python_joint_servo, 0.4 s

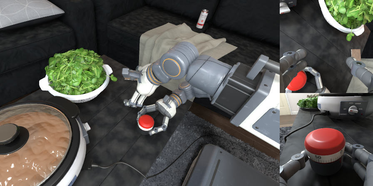R joints -5 57 112 85 -65 -31, 552 91 34, 24 93 -29, 97 -24 3, 55, tips 0 -37 145, 12 35 146, -12 35 146. L joints -4 90 25 7 -56 129, 630 106 194, 55 -13 -82, 47 -76 44, 73, tips 0 46 146, 12 -44 147, -12 -44 147. Torso joints 338. Camera 410 446 585, 34 -62 -70, -81 -57 12
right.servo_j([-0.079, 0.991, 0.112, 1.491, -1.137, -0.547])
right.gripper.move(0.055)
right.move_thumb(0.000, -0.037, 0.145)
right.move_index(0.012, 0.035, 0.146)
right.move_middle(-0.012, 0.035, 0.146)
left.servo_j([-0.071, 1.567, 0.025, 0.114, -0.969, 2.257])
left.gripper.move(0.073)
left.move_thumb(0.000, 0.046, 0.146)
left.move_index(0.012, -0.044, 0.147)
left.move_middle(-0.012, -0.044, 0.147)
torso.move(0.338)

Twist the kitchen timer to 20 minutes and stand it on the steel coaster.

right.servo_j([0.013, 1.069, 0.127, 1.461, -1.173, -0.707])
right.gripper.move(0.041)
right.move_thumb(0.000, -0.012, 0.138)
right.move_index(0.012, 0.014, 0.142)
right.move_middle(-0.012, 0.014, 0.142)
left.servo_j([-0.123, 1.548, 0.030, 0.080, -0.945, 2.318])
